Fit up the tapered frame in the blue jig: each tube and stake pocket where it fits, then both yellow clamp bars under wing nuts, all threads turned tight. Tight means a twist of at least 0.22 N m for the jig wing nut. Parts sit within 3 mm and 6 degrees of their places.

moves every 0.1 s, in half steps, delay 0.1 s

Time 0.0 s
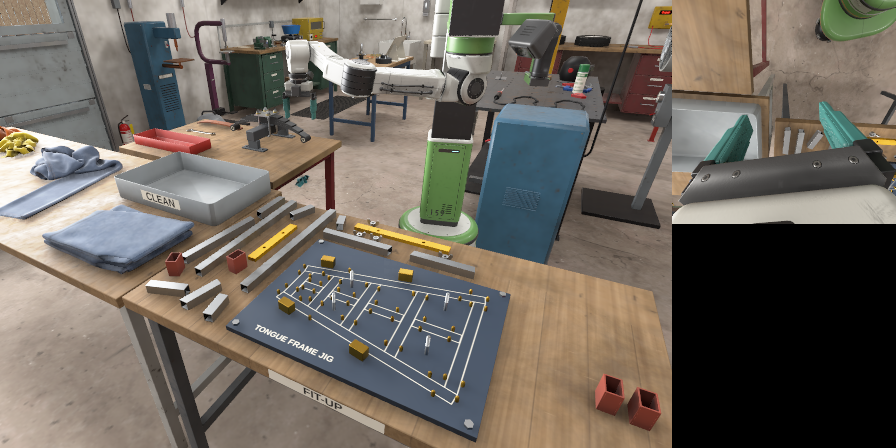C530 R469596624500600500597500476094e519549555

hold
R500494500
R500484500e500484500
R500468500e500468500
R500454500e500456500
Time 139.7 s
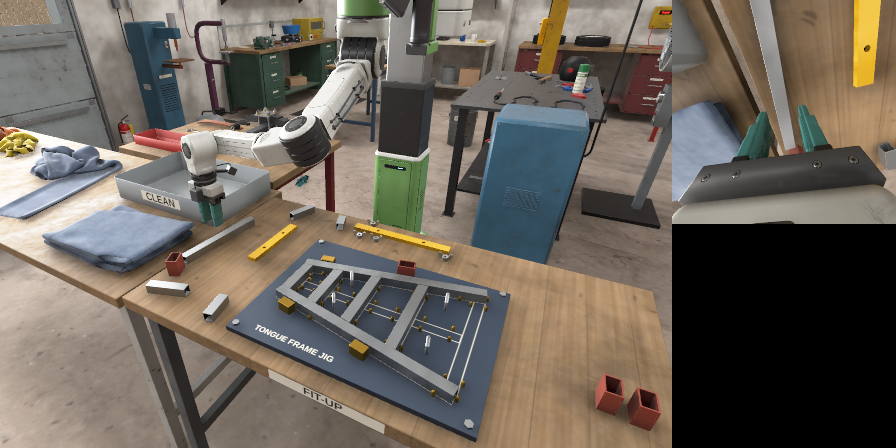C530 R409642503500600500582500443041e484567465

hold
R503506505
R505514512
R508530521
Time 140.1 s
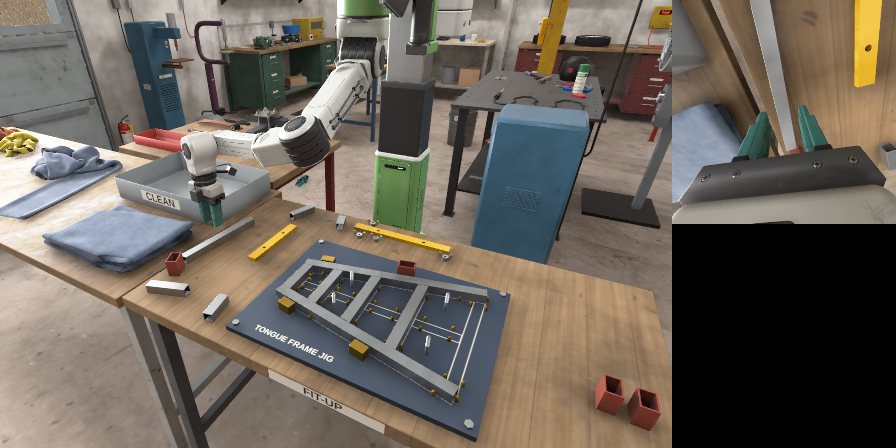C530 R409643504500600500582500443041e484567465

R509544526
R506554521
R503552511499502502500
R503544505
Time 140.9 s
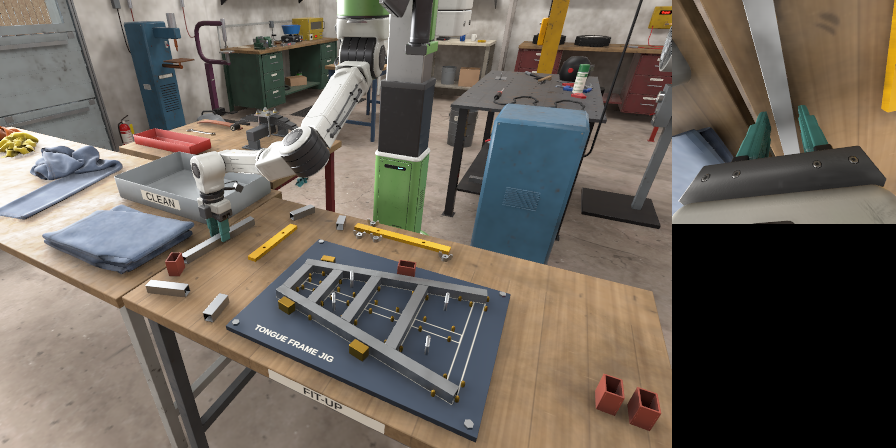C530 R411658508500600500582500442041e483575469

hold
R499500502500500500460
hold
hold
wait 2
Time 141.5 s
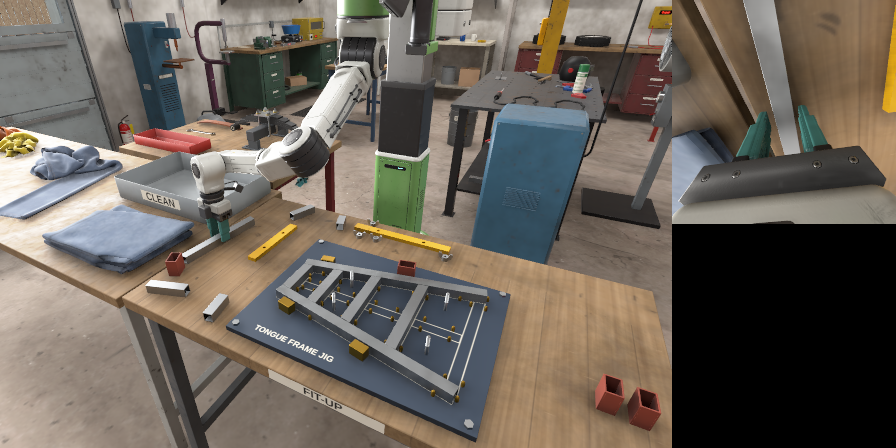C530 R410658509500600500582500442035e483575469

hold
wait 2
R500492500
R500480500
R501456498e507486490
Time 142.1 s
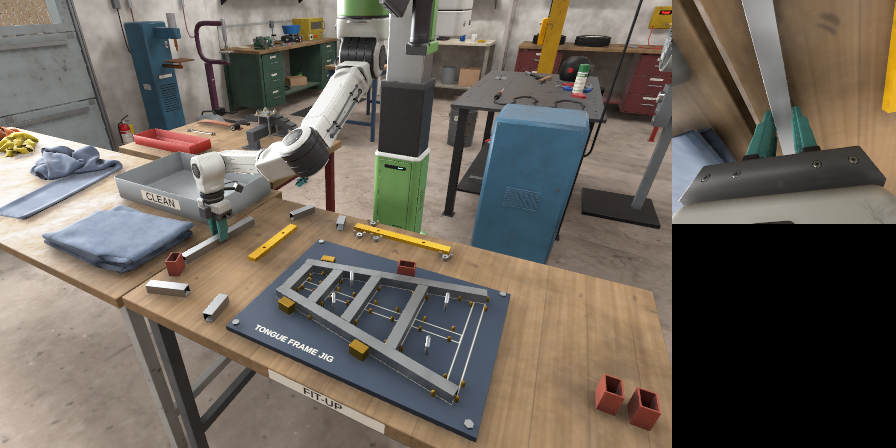C530 R411658509500600500582500442025e483575469

R506428495500498500500
R518412487500490500500
R537414473500478500500
R555436462500468500500
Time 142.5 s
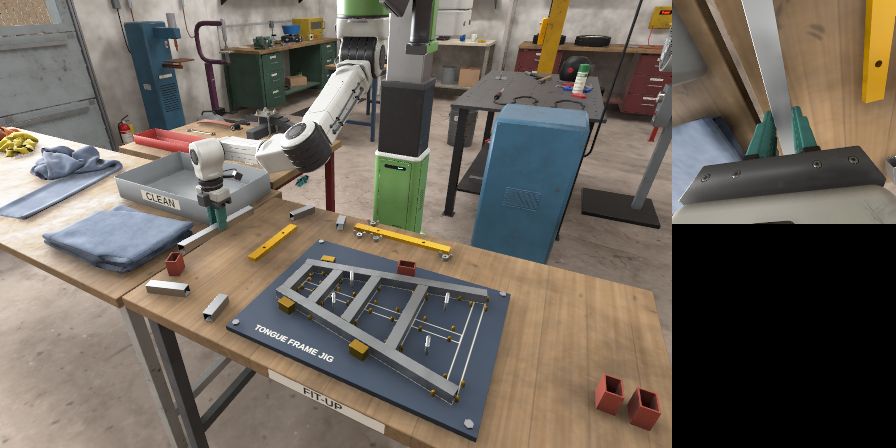C530 R412646507500600500583500444025e485570466

R564466458500464500500e577498472
R567488455500462500500e581510480
R569496456500460500500e584512485
R569498456500460500500e582508489
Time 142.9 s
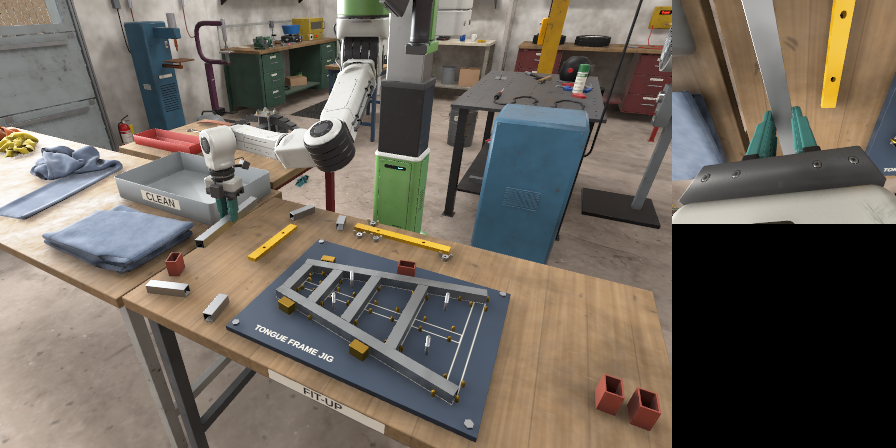C530 R424638499499600500594501467025e500569460

R567498455500462500500e583508493
R567498455501462498500
R568498453501462498500
R568498453500462500500
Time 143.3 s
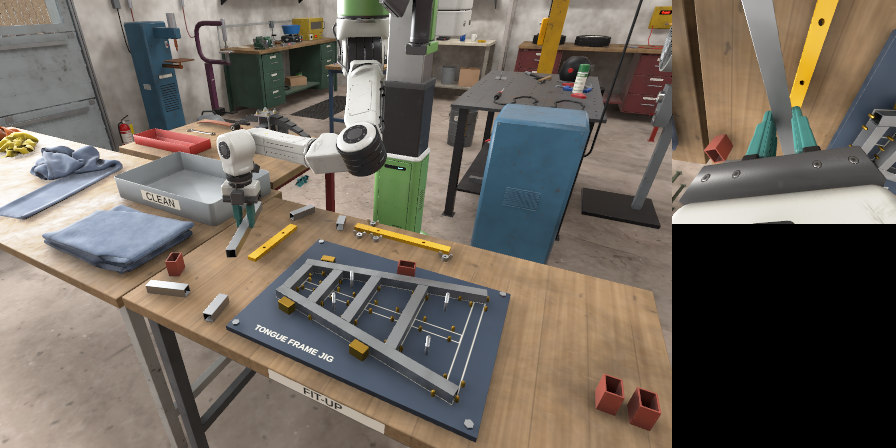C530 R439638490500600500600500494025e518570458

R567498455500462500500
R567496455500460500500e583506514
R567496455500460500500e582506518
R567498455500462500500e579504521
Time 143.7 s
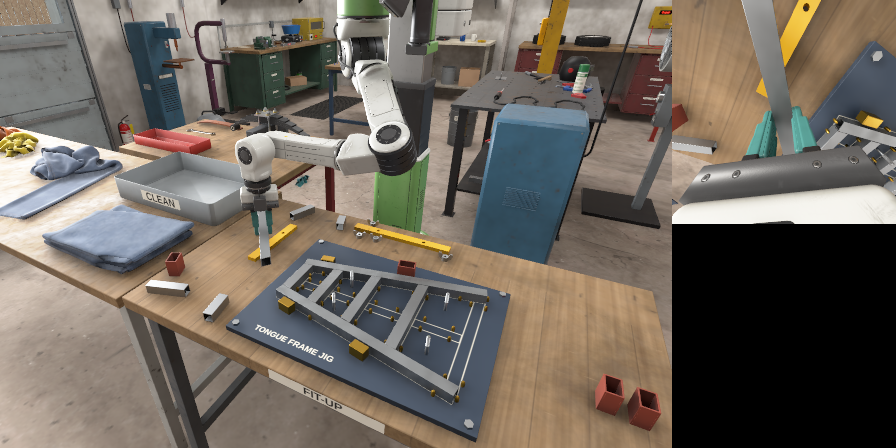C530 R453638480499600500597501522025e536571459

R567498455498462499500
R567498455499462498500
R568498453501462498500
R568496453500462500500
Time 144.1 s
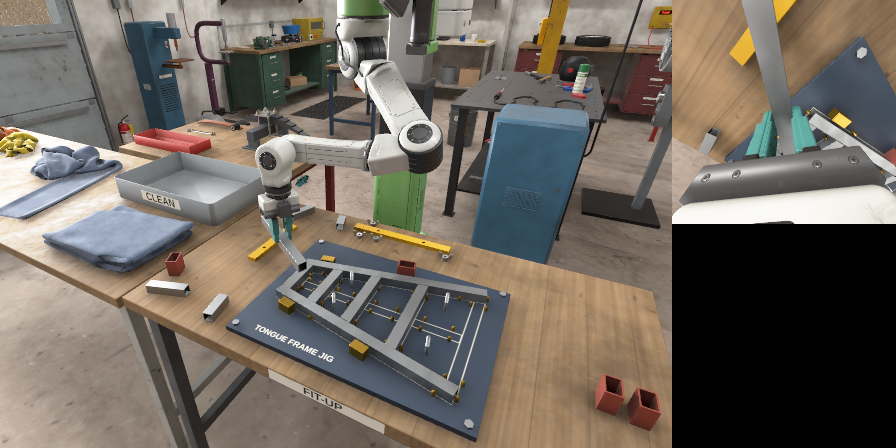C530 R467638471500600499587501549025e552571464

R569496456500462500500e569500535
R567496455500462500500
R567498455500460500500
R567498455500460500500
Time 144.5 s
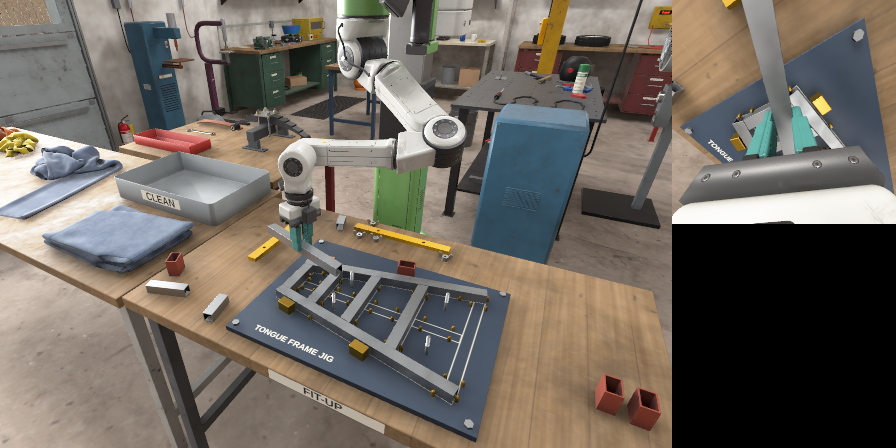C530 R481638461500600500571500571025e566570471

R567498455500462500500
R567496455498462499500e544500536
R567496455498462499500
R567496455500462500500
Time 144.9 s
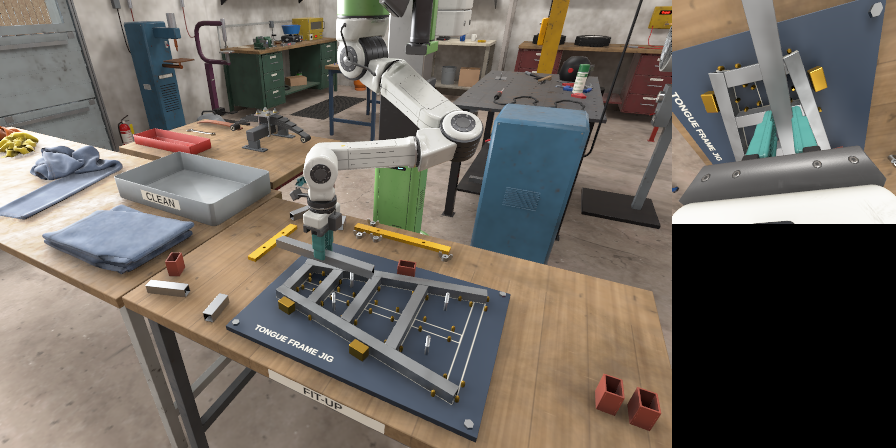C530 R495638452500600500548500588025e576570478

R568498453500462500500
R567498455500462500500
R567496455500462500500e525502528
R568496453500460500500
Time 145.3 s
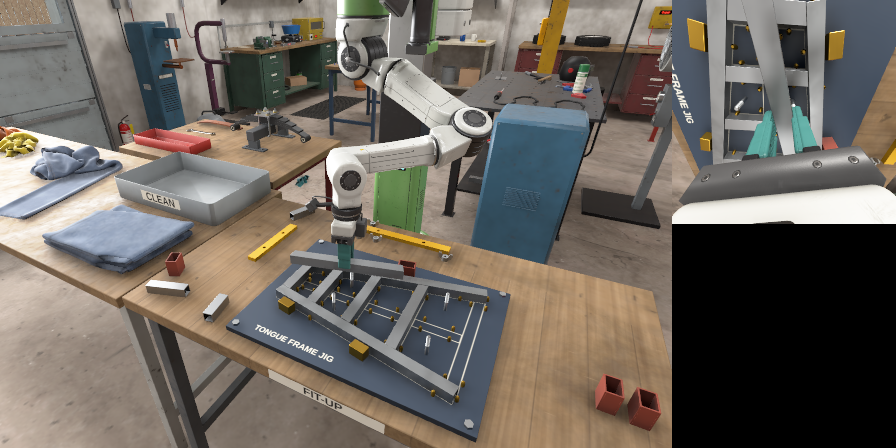C530 R509638442499600500522500598025e583569484

R567498455500460500500
R567498455500462500500
R567496455501462498500
R567496455499462498500
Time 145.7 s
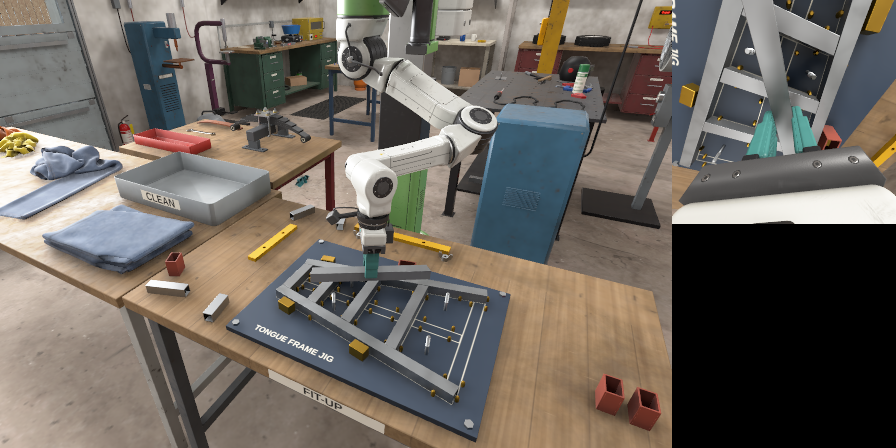C530 R521638434499600500497500600025e588569489

R567496455498462499500
R567496455500462500500e505504510
R567496455500462500500
R565498454500462500500
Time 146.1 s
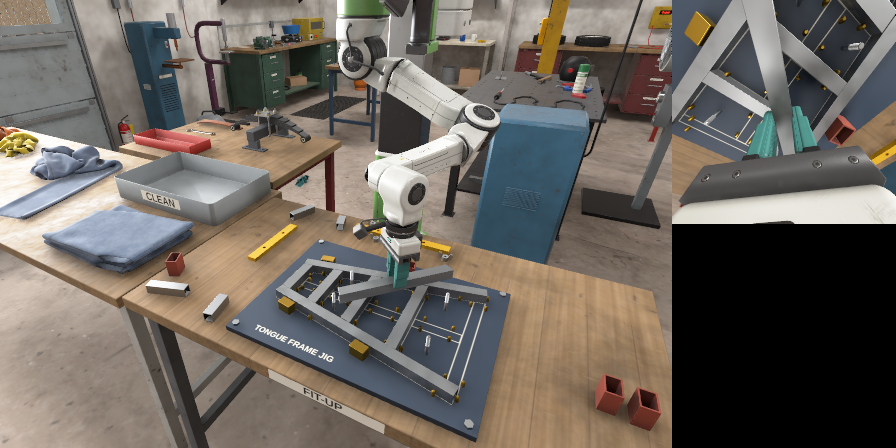C530 R537638423500600500467500594025e589569491

R568496453498460499500
R567496455500460500500
R567496455500462500500
R567498455500462500500
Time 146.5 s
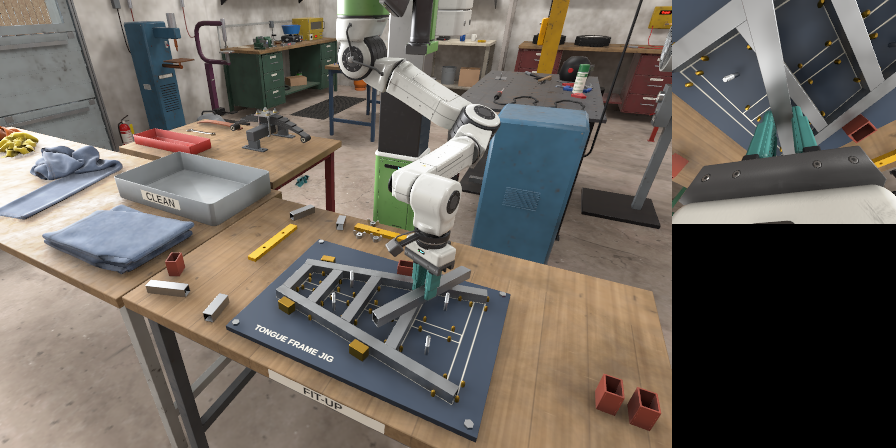C530 R551638414500600500441500581025e589568490

R567498455498462499500
R565504456498462499500
R562512458498464499500
R550524465500472500500
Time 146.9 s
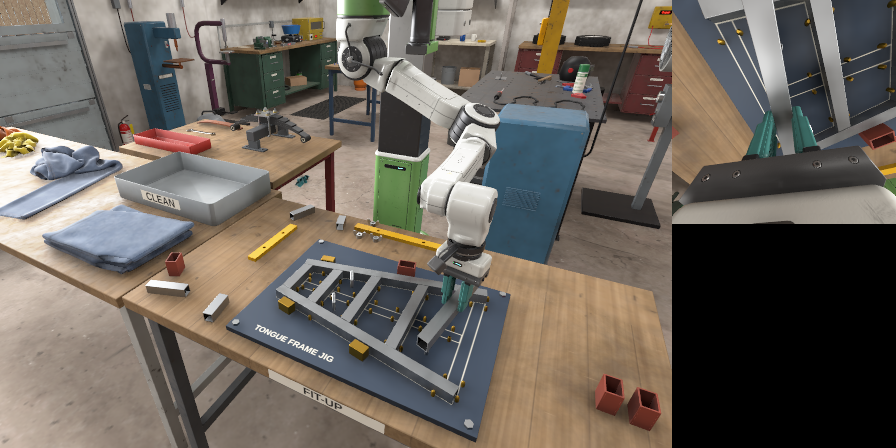C530 R565638405500600500421500562025e587567487

R536532477501480498500
R518530489501490498500
R506518495
hold
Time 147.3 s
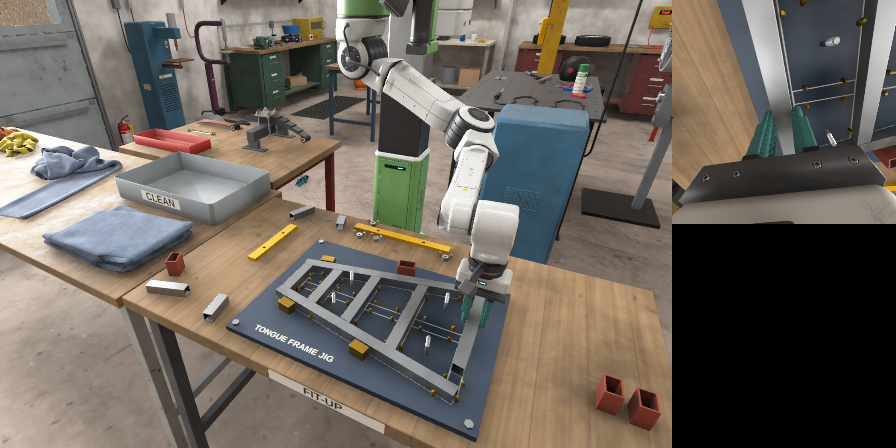C530 R573645399500600500413500548025e583568483

R500500500
hold
hold
hold
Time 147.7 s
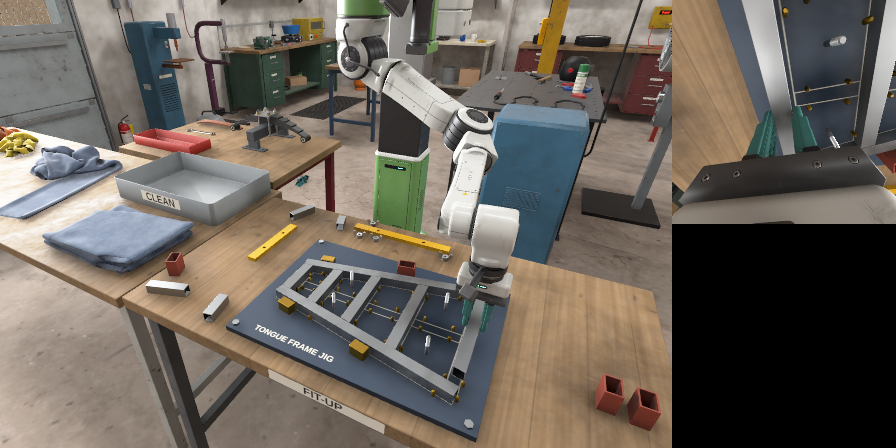C530 R573646399500600500413500549025e582569483

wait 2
R498502499499498502500
R498508499
R498514501
R498514501
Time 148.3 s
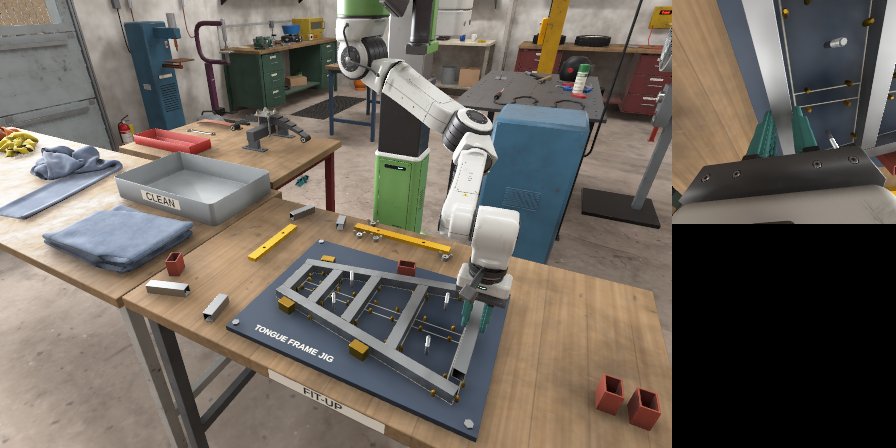C530 R573647399499600500412500548025e582569483

R497512503
R495508503
R493506502
R493506502
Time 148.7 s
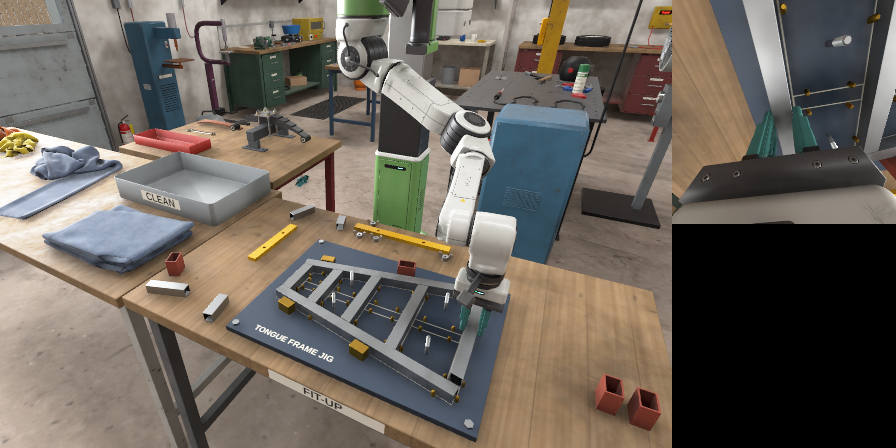C530 R572650399500600501412500548025e581570482

R496510501
R499514502
R500516500
R500518500
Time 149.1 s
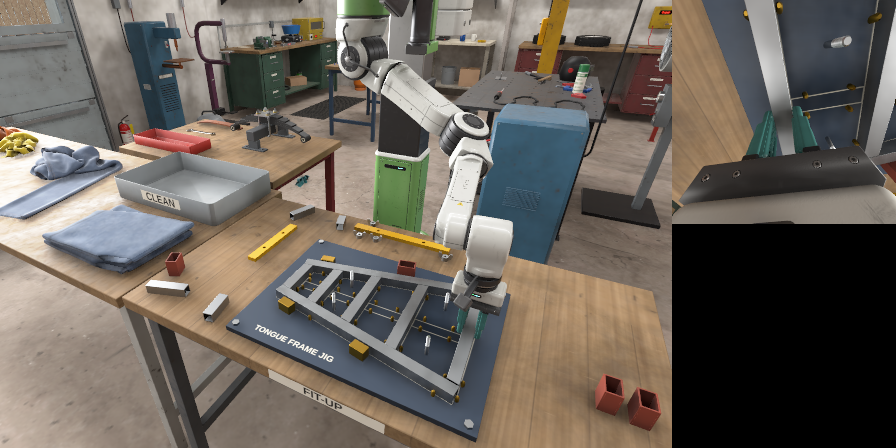C530 R571652400500600501412500548025e580571482

R500522500
hold
hold
hold
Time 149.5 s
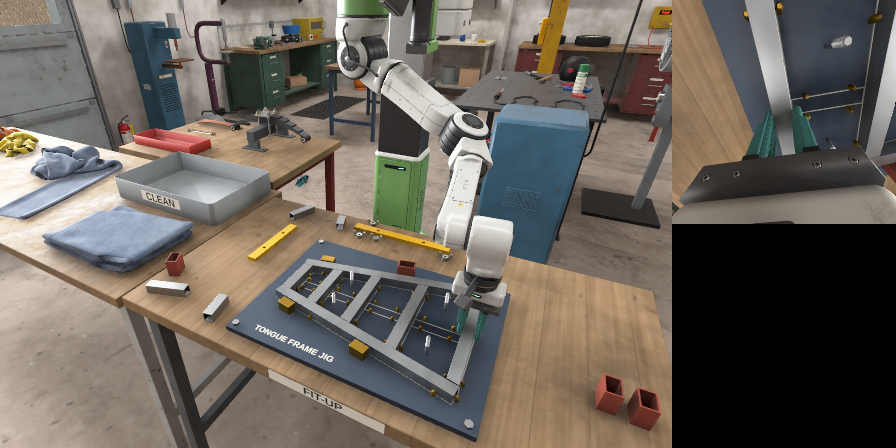C530 R571652399499600500412499548025e580572482

R500520500
R501520498
R499520498
R498522501
R499520504
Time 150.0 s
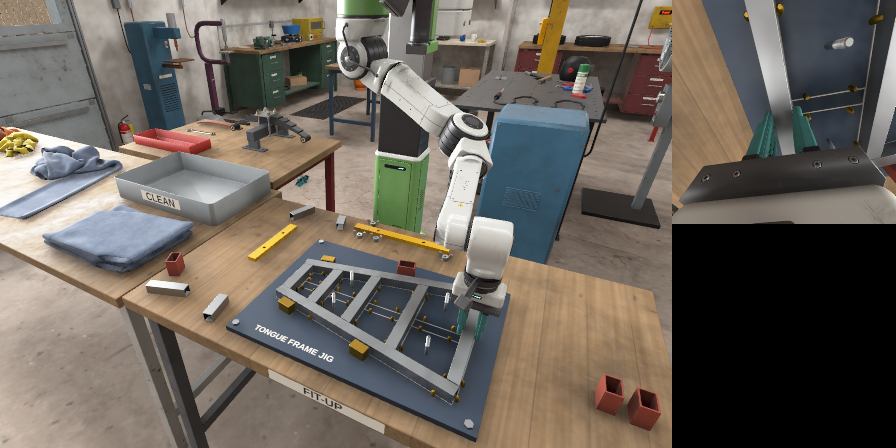C530 R571652399499600500412499548025e580572482

R500520506
R502520507
R503520505
hold
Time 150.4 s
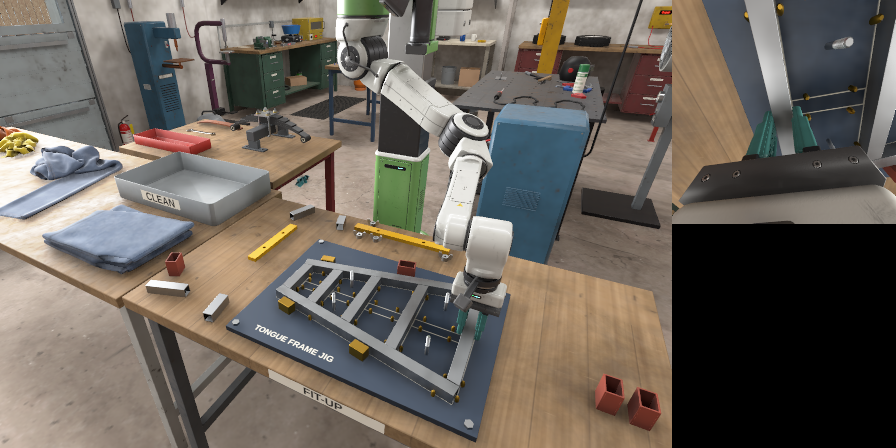C530 R571652399499600499412500548025e580572482

R501518504
R499518504
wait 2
R501504504
R501492502
R502484501498500501500e508502509
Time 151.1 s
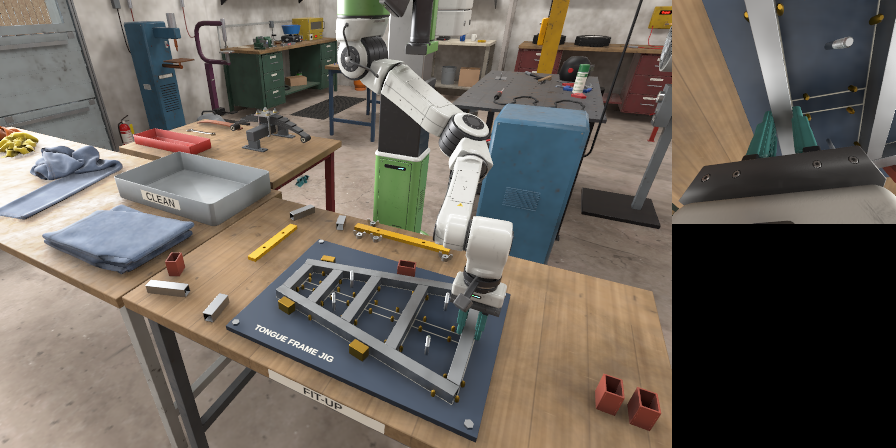C530 R571652399499600499412500548025e580572482

R501478498495500503500
R501482498
R501488498
R500492500
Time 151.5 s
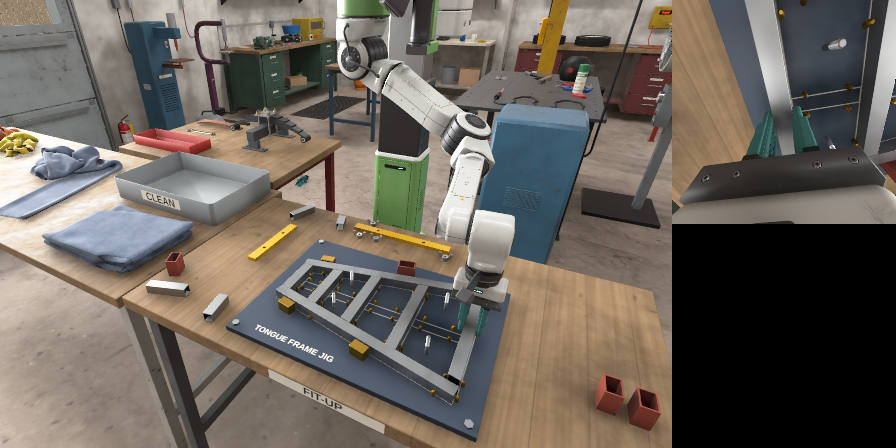C530 R571649399498600497412500548025e582572484

hold
hold
hold
R503500497498500501500
R506502493496500501500
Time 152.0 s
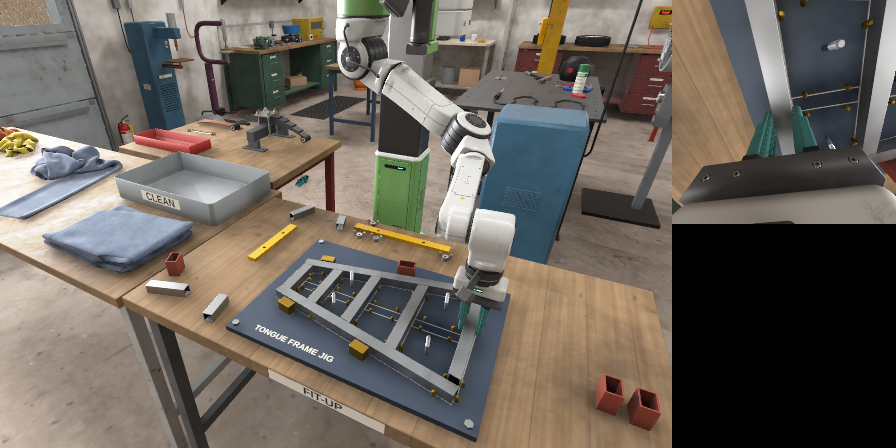C530 R571649399498600497412500548025e582572484

R506502495495500503500
R501504498495500503500
R498504501495500503500
R494504505495500503500
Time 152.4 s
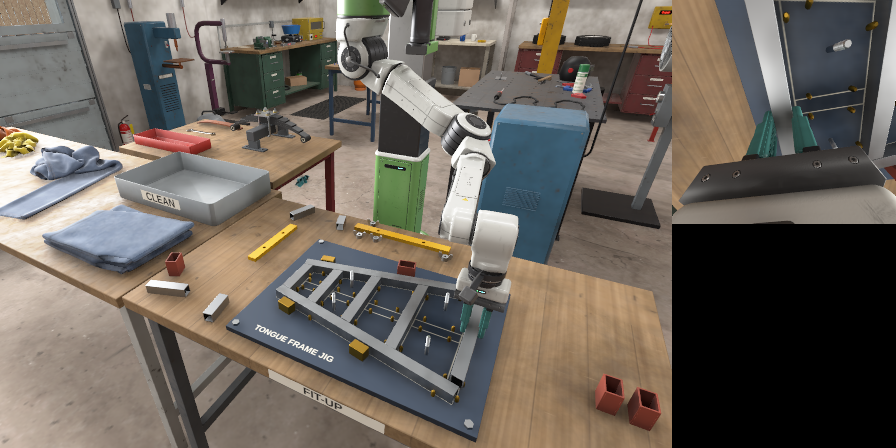C530 R572650398496600494412500548025e582572485

R494502505
R496502505
R497506503
R499512502
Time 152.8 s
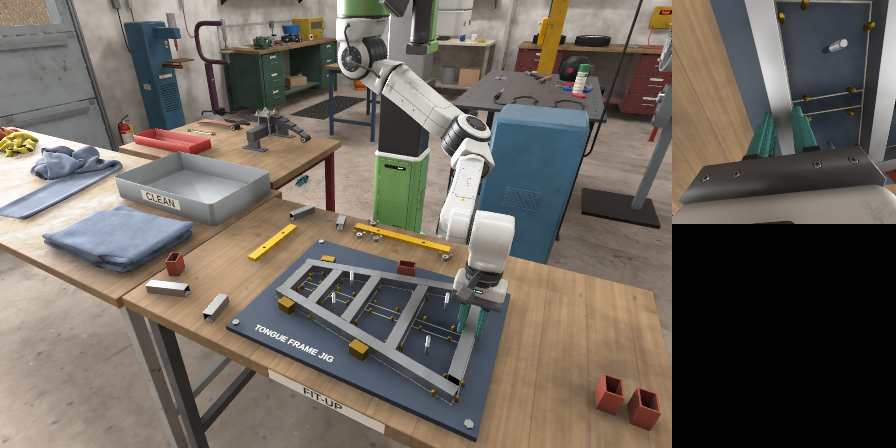C530 R571651399495600492412500548025e583574487

R500514500
R500514500
R500510500
R500506500
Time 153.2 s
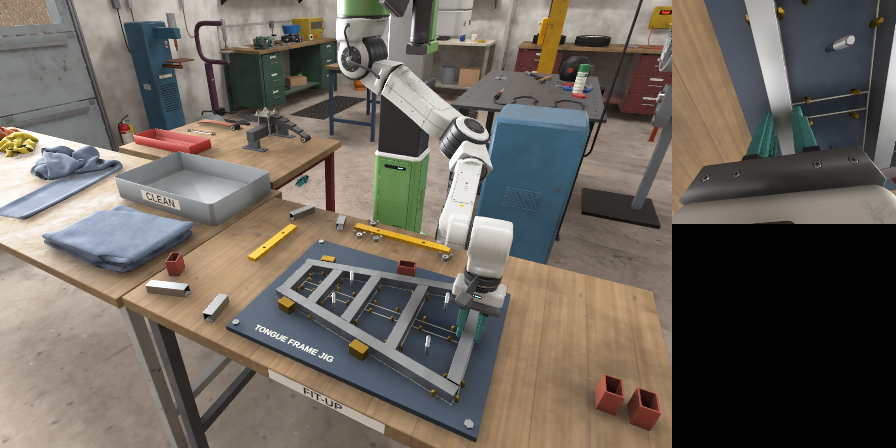C530 R571655399495600492412500548025e582575487

hold
R499498502
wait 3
R500500500500500500515
hold
hold
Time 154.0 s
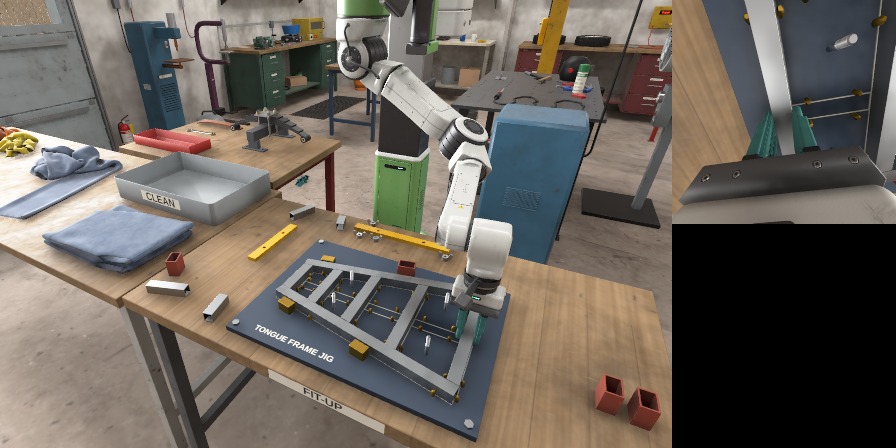C530 R571655399495600492412500548025e582576487

hold
hold
hold
hold
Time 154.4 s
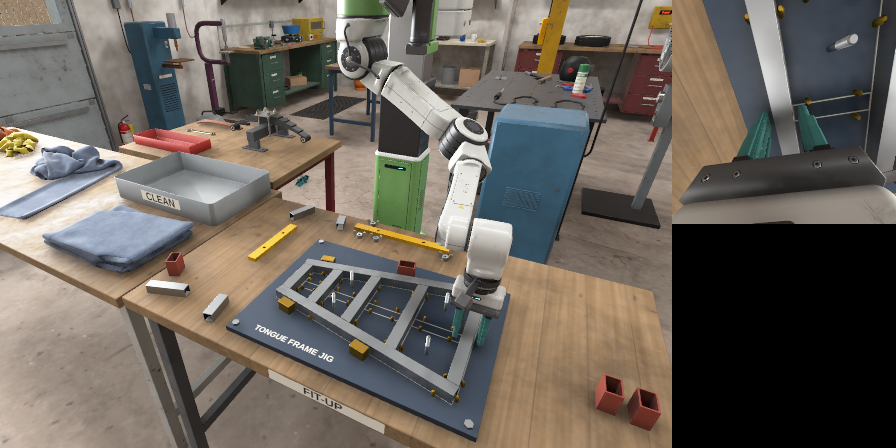C530 R571656399495600492412500548040e582576487

hold
R499488502
R499476502502500499500
R501454502506500495500
R501438502510500495500
R503432503510500495500
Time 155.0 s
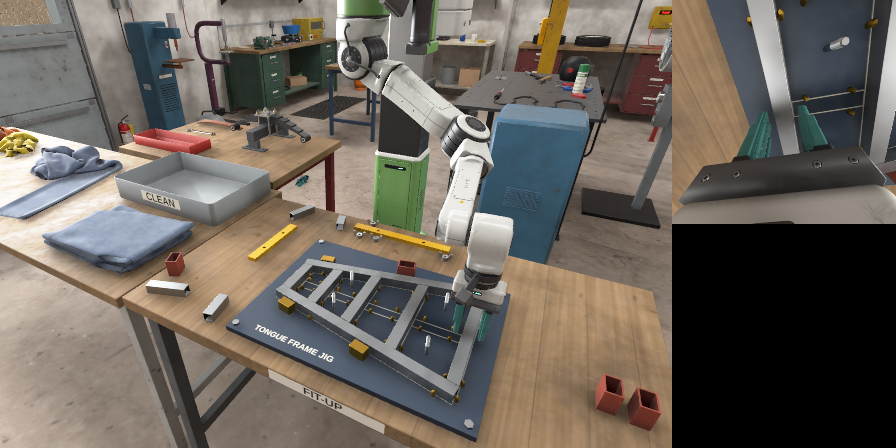C530 R571651399496600493412500548040e583573486

R501438502509500496500
R499456502505500497500
R500470500502500499500
hold
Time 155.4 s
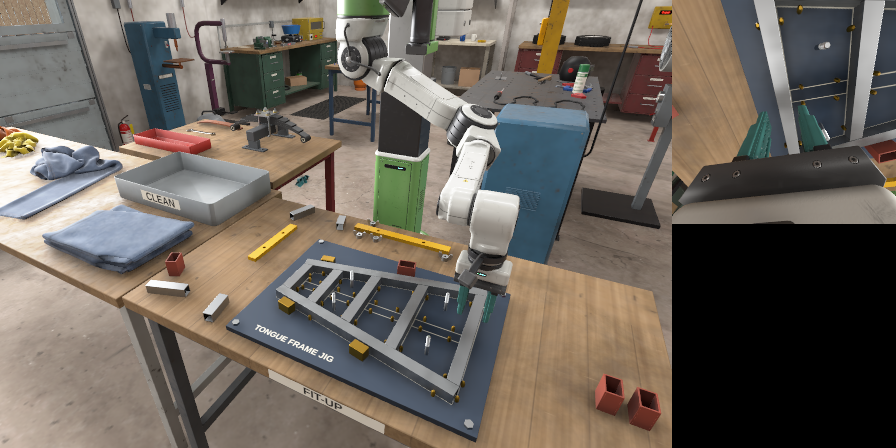C530 R572639400499600499412500548040e585566484

hold
hold
hold
B500504500
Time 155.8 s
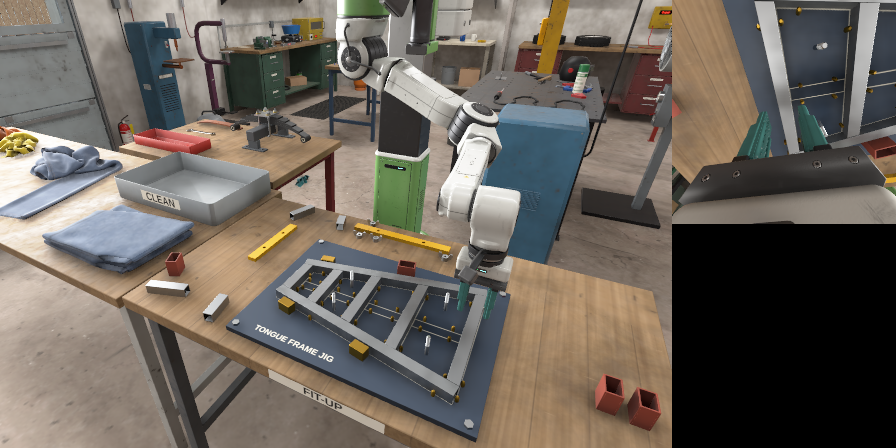C530 R571637400500600500412500548040e585566484

B500511500
B500519500
R502498501 B500526500
B500533499
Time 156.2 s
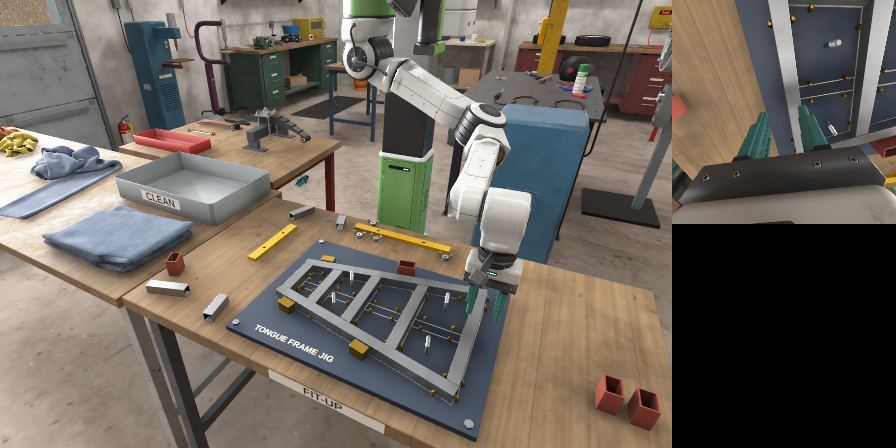C530 R577637397500600499412500548040e589566482

B500539499
B500543499
R500500500 B500547500
B501550500
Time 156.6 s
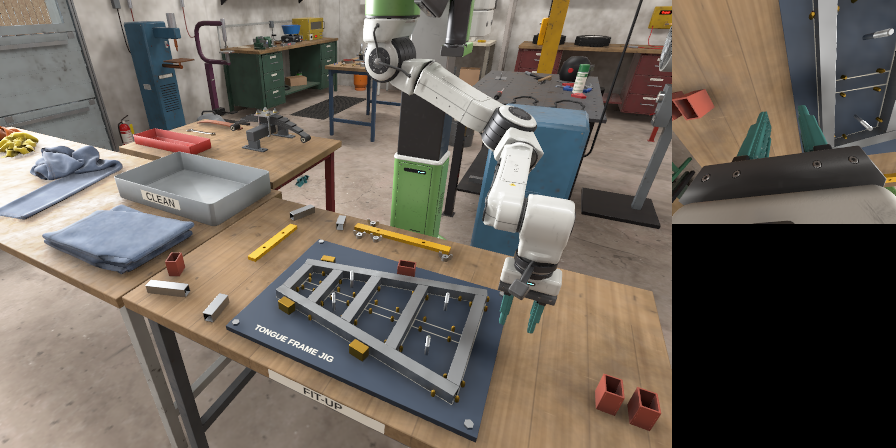C530 R591637388500600499412500548040e603565474

B501552499
B500552499
B500550499
B500548500
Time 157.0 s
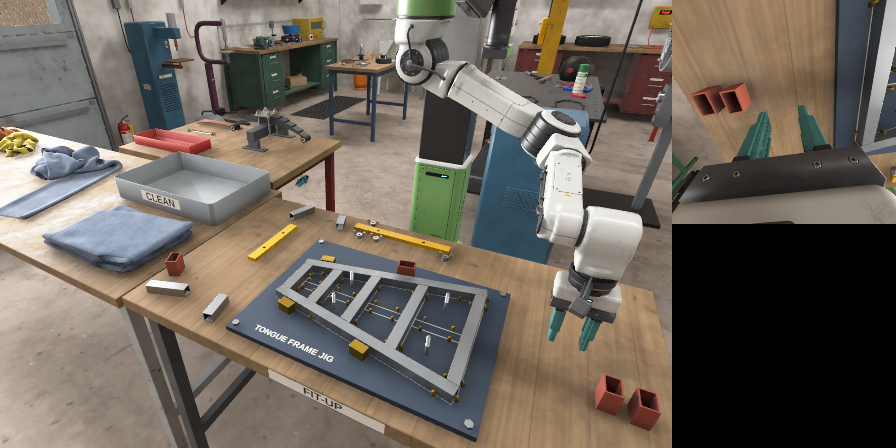C530 R611637377500600500412500548040e622566463

B500544500
B500540499
B500534499
B500528500
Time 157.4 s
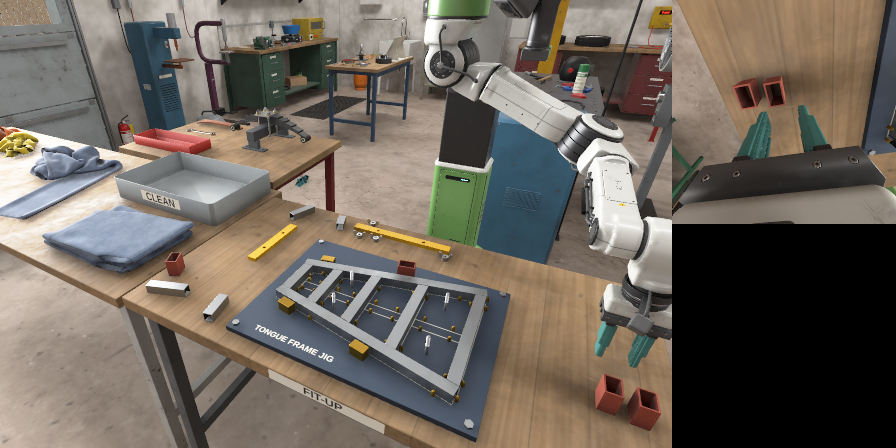C530 R626637368500600500413500548040e639566454

B500521500
B500513500
hold
hold
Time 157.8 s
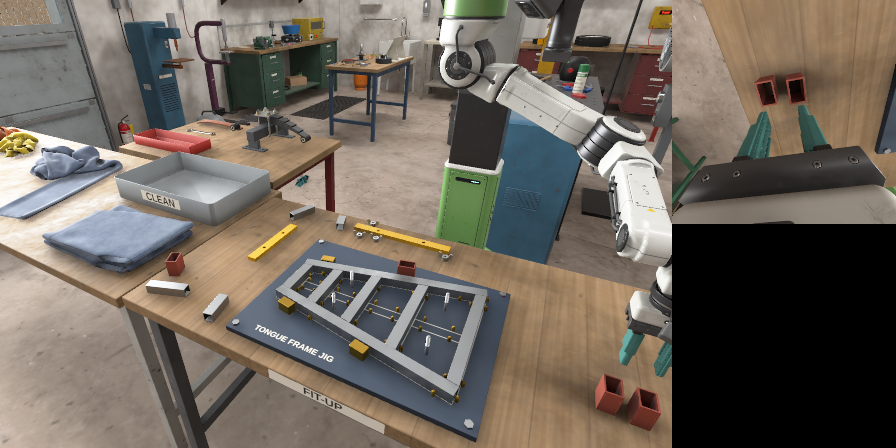C530 R633637364500600500413500548040e647566449

hold
hold
R502500494500500500506
R506500487
